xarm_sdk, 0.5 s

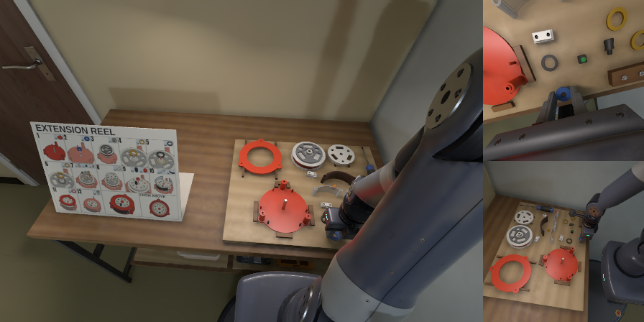R 292 -96 851, 1 0 -100, 1 -100 0, 29. Base. Camera 16 158 1511, 62 5 -78, 7 -100 0
arm.set_servo_cartesian([291.7, -95.9, 851.4, -179.9, -0.3, 0.8])
arm.set_gripper_position(222)
base.move(0.0, 0.0, 0.0)

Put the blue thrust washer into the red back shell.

arm.set_servo_cartesian([331.5, -28.6, 904.9, -179.8, -0.3, 0.8])
arm.set_gripper_position(5)
base.move(-0.1, 0.0, 0.0)
